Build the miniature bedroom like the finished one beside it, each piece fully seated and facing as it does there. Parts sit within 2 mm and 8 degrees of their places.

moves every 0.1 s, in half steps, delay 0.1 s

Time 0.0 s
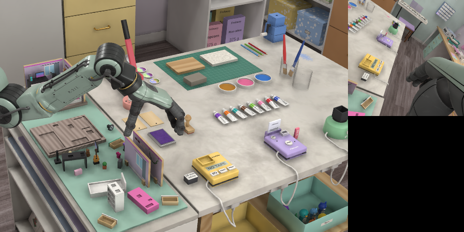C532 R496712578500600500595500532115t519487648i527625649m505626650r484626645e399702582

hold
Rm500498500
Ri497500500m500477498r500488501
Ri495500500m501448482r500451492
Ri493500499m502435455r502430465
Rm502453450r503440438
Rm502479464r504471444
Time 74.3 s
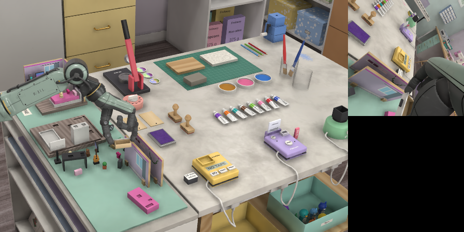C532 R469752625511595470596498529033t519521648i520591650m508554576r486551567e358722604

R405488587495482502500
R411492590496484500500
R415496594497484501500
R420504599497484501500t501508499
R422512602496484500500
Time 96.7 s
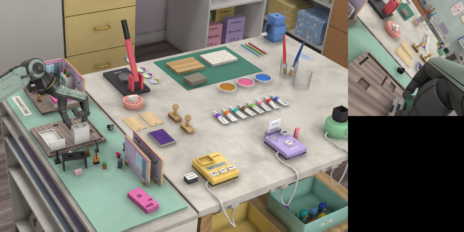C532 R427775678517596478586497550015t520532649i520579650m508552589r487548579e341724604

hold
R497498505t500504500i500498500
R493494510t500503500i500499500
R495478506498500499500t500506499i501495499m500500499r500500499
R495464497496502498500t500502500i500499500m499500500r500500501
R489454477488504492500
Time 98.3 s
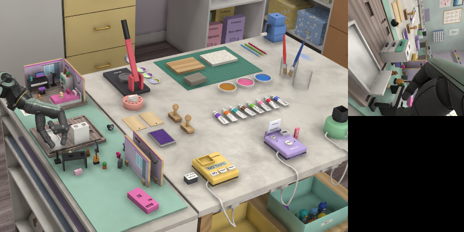C532 R415776644534570437592491539006t520538648i521574650m508552589r487548580e332724589

R499504497
hold
hold
R500514500499500502500
R500528500
R500532500
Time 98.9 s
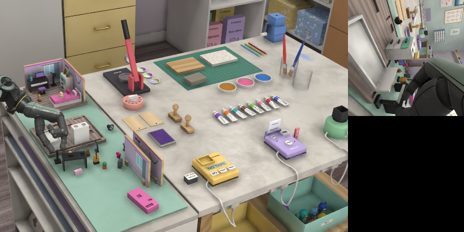C532 R415778644533570437592492539007t520538648i521574650m508552590r487549580e332724589

R498532499
R500526500
R500518500
R500508500
R500502500
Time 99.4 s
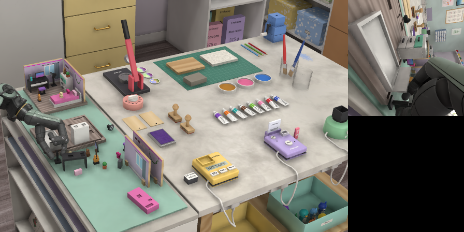C532 R415785644533570437592492539007t520538649i521574650m508552590r487549580e333724590

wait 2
Rt500503500i500498500
Rt500505500i500497500
hold
Rt500504500i501496500
Rt500504500
Ri500496500
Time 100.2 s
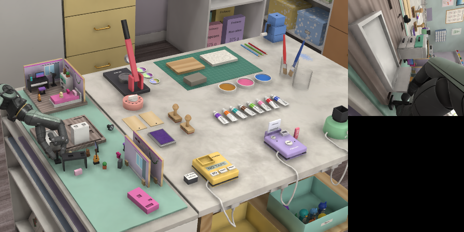C532 R415785644533570437592492539000t520542649i521571650m508552590r487549580e333724590

Rt500504500i500496500
Rt500502500i500498500
Rt500503499i500498499m500500499r500500499
Rt500504498i501496498m500500496r500500496
R500498500t500506498i501495498
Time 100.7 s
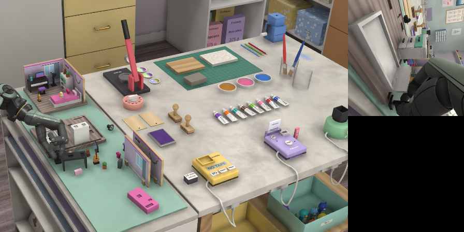C532 R415785644533570437592492539000t520545649i522568650m508552589r487549580e333724590

R500494500i501495499m500500496r500500496
R500490500m500500496r500500497
R500490500m500500496r500500497
R500492500m500500496r500501497
hold
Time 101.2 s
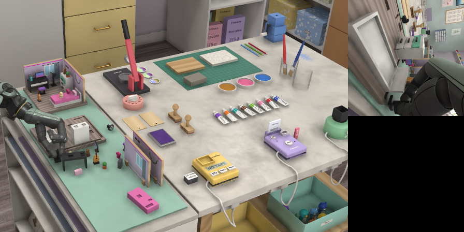C532 R415784644533571437592492539000t519546648i522568650m508553583r487549574e333724590

hold
hold
R503480504
R505458512
R513440529
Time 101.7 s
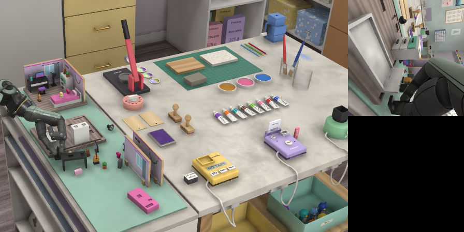C532 R415780645533570437592492539000t519546648i522568650m508553580r487550572e333724590

R523428547499498497500
R533424568499496493500
R538430581498494490500
R539436588499492488500
R540444591500492487500
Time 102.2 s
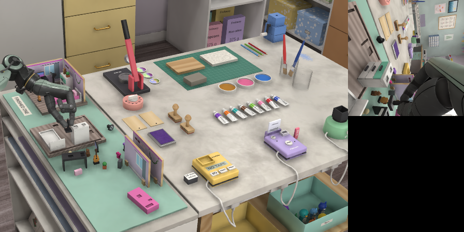C532 R423761662539568438590487542000t519546648i522568650m508553580r487550572e338724601

R542470595501492485500
R543502593501490485500
R533542572502492487500
R521576548503492490500
R512588526t502505499r500501499
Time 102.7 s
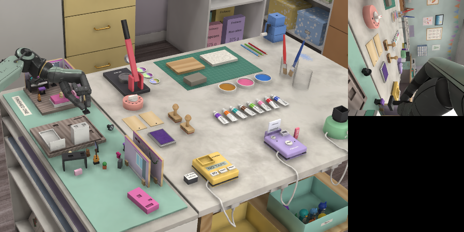C532 R434761685551562441584476548000t519546648i522568650m508553580r487550572e346721621

R505584512
R503570504
R501550503
R498530499
hold
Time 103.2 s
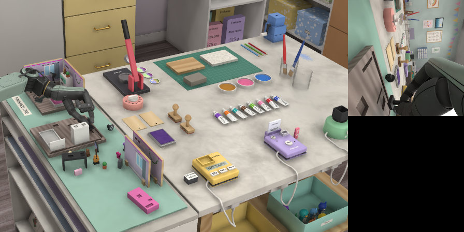C532 R436779688553562442583474549000t520546649i522568650m508553580r486551571e349719628

hold
R500500500
hold
hold
R501504498497498501500
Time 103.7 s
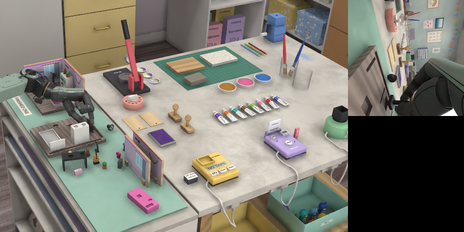C532 R436780688553562443583474549000t520546649i522568650m508553580r486551571e349719628

R501508498494496504500
R500510500496496504500
R501506503
R499504502499500502500
R497502501501500503500
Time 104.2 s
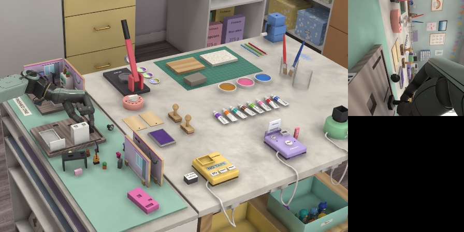C532 R436782688553562442582478552000t520546649i522568650m508553580r486551571e350719629

R500502500502500510500
R506502496505500518500
R510504498505500518500
R508506497503500513500
R504504500
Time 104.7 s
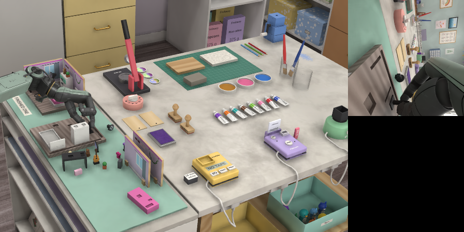C532 R437783688546569444585486552000t520546649i522568650m508553580r486551571e350719627

R500502500501500503500
R500502500
hold
Rt500504499
Rt500502499i500498499
Rt501500500i500501500
Rt501500500
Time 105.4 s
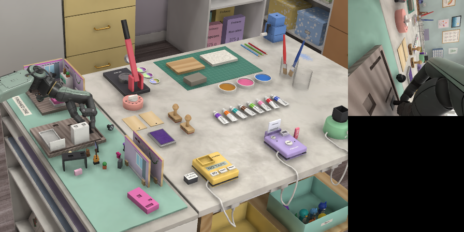C532 R437784688544570444585488551000t520545649i522569650m508553580r486551571e351719627

Rt501499500i500501500
Rt500499500i500501500
Rt500498500i500502500
Rt500494500i499506500m500500501r500499501
Rt500491500i499509500m500499504r500498505
Rt500490500i499509500m500500506r500499506
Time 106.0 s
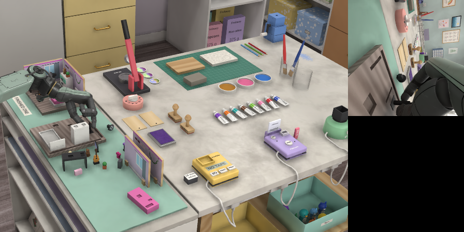C532 R437784688544570444585488551003t520541649i522573650m508553581r487550572e351719627

Ri499506500m500500506r500499506
Rm500500503r500500504
Rm500500503
hold
R500498500
R501486498
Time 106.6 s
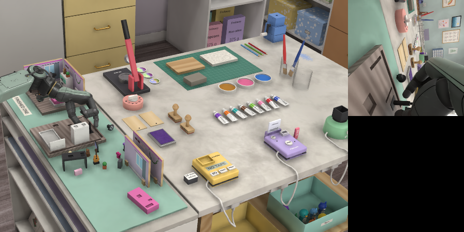C532 R437784688544570444585488551014t520533649i521581650m508552589r487549579e351719627

R504468500
R518446504502498501500
R537430507503498504500
R564438505505494507500
R594456500510490512500
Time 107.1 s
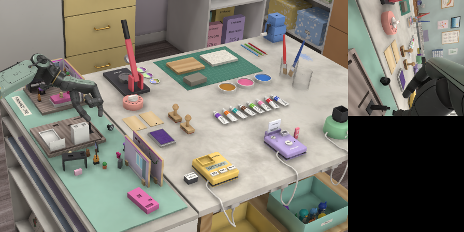C532 R443771689544572446584489553015t520533649i521581650m508552589r487549579e352719626

R605484481514486516500m500500501
R599508458516484517500
R582522434514486516500
R562528415513488513500
R542532416509490509500
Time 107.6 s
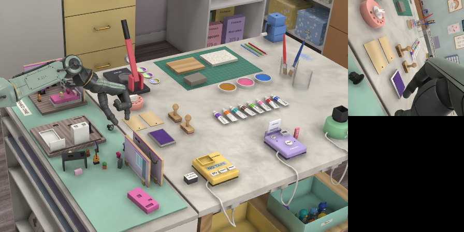C532 R468771679537584461578494562015t520532649i521581650m508552590r487549579e362718622

R524534425504494504500
R512534448
R504534470
R501522489
R500508496
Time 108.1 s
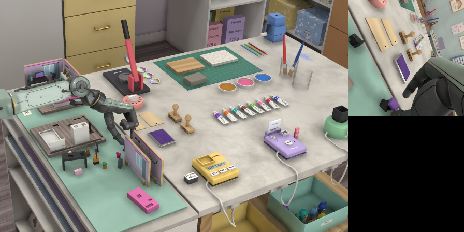C532 R473780664536587465576495565015t520532649i521581650m508552590r487549579e361720614

hold
hold
R499512502
R497524501
R497524501
R499518502
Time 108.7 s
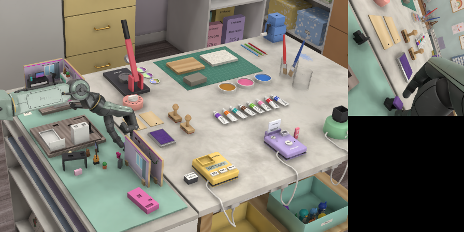C532 R473783664536586465576495564015t520532649i521581650m508552590r487549579e361720614

R502508501
hold
hold
hold
Rt500504500i500496500
Rt499505500i500495500
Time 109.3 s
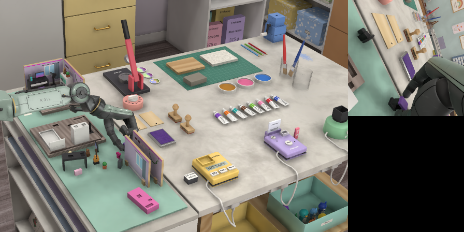C532 R473785664536586465576495564015t520532649i521581650m508552590r487549579e361720614

Rt499505500i500495500
Rt500505500i501494500
Rt500505500i500495500
Rt500505500i500494500
Rt500502499i500497499
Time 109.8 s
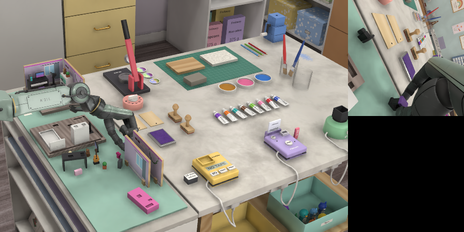C532 R473785664536586465576495564004t519539649i521573651m508552590r487549579e361720614

Rt501505498i501494498m500500497r500500498
R498498499i501495498m500499496r500500496
R500494500t501507498i501493498
R500490500m500500496r500500497
R500490500m500500496r500500497
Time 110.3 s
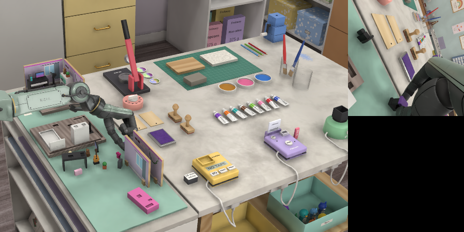C532 R473784664536586465576495565003t519539649i521572650m508552586r487549575e361720614

R500492500
Rm500500497r500501497
hold
hold
R494484513m500501498
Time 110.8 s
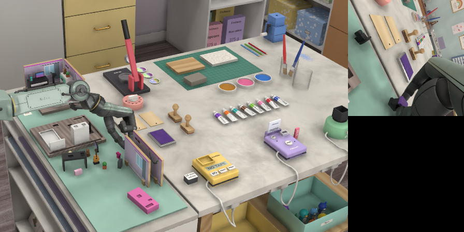C532 R473783664536586465576495564003t519539649i521572650m508552581r487550571e361720614

R486466529
R469466558
R449474584499504497500
R430480595501508494500
R414484591500512491500
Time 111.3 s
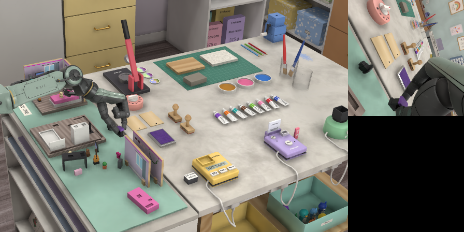C532 R464776679537586464577493563004t519539649i521572650m508553580r487550571e360719618

R399486577501514489500
R389486561501514489500
R382490540501514489500
R381496524500512491500
R394512507498508495500
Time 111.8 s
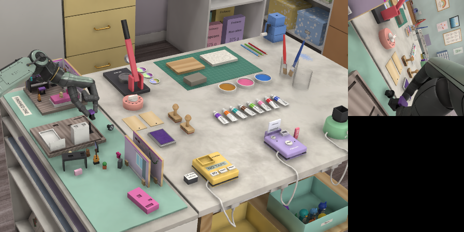C532 R434772696541582460584484552004t519539649i521572650m508553580r487550571e350720623

R413528499498504499500
R445538495
R474538494
R493524496
hold
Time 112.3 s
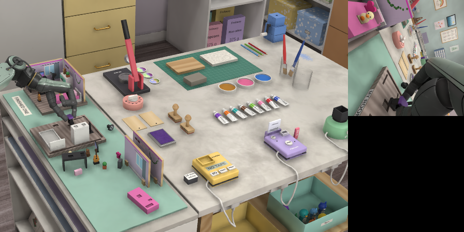C532 R417779696541581458585483550004t519539649i521572650m508553580r487550571e344721620

hold
hold
R500504500500502500500
R502508501500504500500
R501508503
R499506502
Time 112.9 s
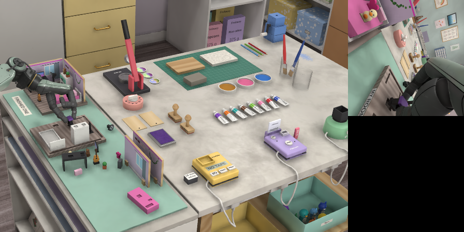C532 R417781696540581458585483549004t519539649i521572650m508553580r487550571e344721621

R496504498499500502500
R496502498500500504500
R503502499501500512500
R509504500503500517500
R509506500503500517500
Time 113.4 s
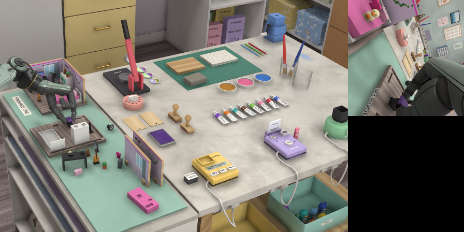C532 R417782696535584458587488549004t519540648i521572650m508553580r487550571e345721622

R505510498501500512500
R503508499502500505500
hold
hold
Rt501505499i501495499
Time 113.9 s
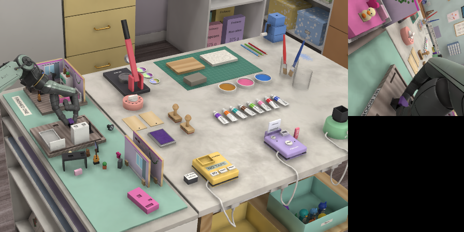C532 R418783696529587459587494549004t519540648i521572650m508553580r487550571e346721622

Rt500502500i500498500
Rt500499500i500501500
hold
Rt500499500
Rt500499500i500501500
Rt500497500i499503500
Rt501493500i499508500m500500503r500499502
Rt501493500i499508500m500498504r500499505
Rm500498505r500499506
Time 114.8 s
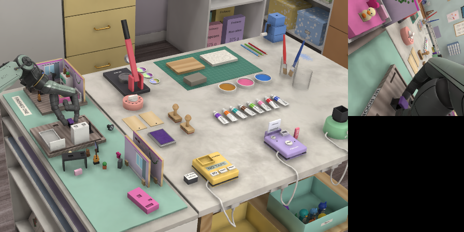C532 R418784696529587459587493549013t519534649i520579650m508553581r487549572e346721622

Rm500498505r500499505
Rm500500503r500500504
R500496500m500500503
R504480500504506502500m500501502
R510462498506514505500
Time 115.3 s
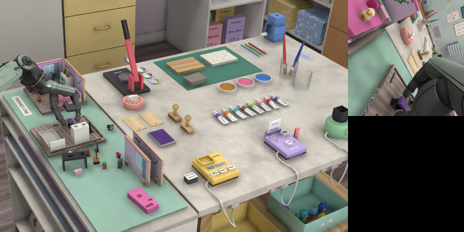C532 R418783696529587459587494548017t520530649i520583650m508551587r487549579e346721622

R527452500518530509500m499501502
R545452500528548512500m499501502
R559468498535560511500
R566486497541566507500
R564502496544570502500
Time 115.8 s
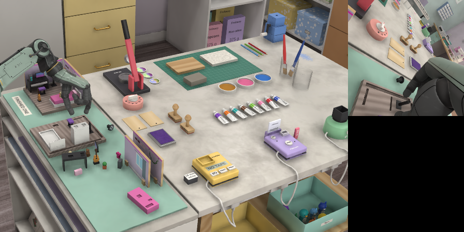C532 R428773696507597475600495508018t520530649i520583650m508552590r487549580e352719627

R563512495542570496500
R561518494540566491500
R557520497538564486500
R555520498531556482500
R552518499524546483500
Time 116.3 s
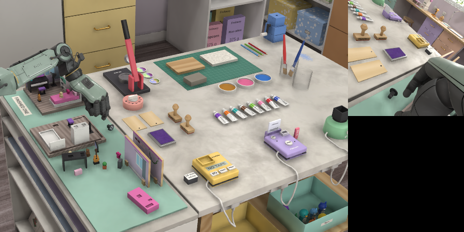C532 R445777696509599511584498445018t520530649i520583651m508552590r487549580e361714633

R542520501514528489500
R530524499505512494500
R516516499502504496500
hold
hold
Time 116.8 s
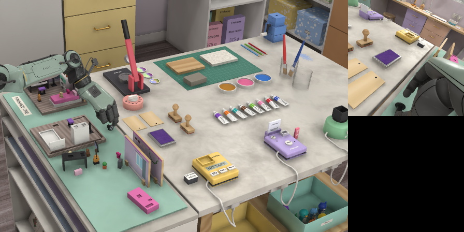C532 R455782697519597517572498430018t520530649i520583651m508552590r487549580e367711638

hold
R498510504
R498522504500498500500
R499526502
R498526499
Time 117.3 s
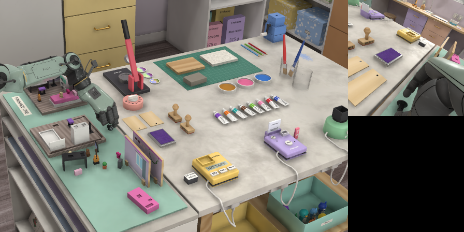C532 R454785697519597517572498431018t520530649i520583651m508552590r487549580e368710639

R498520499
R498514499
hold
R500502500
hold
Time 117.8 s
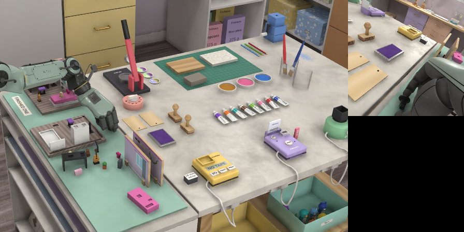C532 R454789697519597518572498431018t520530649i520583651m508552590r487549580e368709640

hold
Rt500502500i500496500
Rt500505500i501493500
Rt500505500
Rt500505500i501493500
Rt500504500i500493500
Rt500504500i500493500
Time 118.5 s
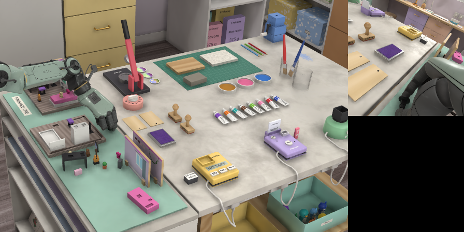C532 R454789697519597518572498431009t520536649i521575651m508552590r487549580e368709640

Rt500501500i500497499
Rt500505498i501494497m500500497r500500498
Rt500506498i501495498m500499496r500500496
R500496500t500509498i501493499m500500496
R500492500t501507499m500500496r500500497
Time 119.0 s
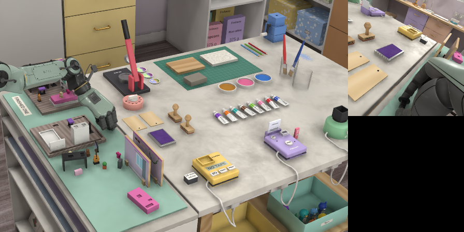C532 R454789697519597518572498431007t519536649i521572650m508552587r487549577e368709640

R500490500i501493498m500500496r500500497
R500490500
Rm500500497r500501497
hold
R500500500
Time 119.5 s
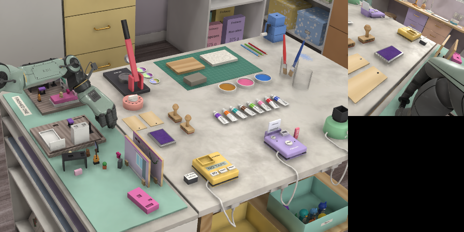C532 R454787697519597518572498431007t520536649i521572650m508552581r487550572e368710639

Rm500501498
R500498500500498500500
R501490498499490502500
R499480497499476502500
R497474496502458501500
R496476494503444499500
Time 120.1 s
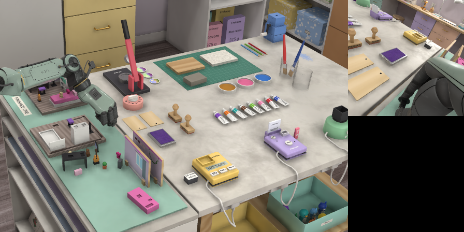C532 R454784697516597520581499441008t520536649i521572650m508553580r487550572e366712636

R499480493501442498500
R498484495500446500500
R497486496502448501500
R497488496502448501500
R496488494502450501500
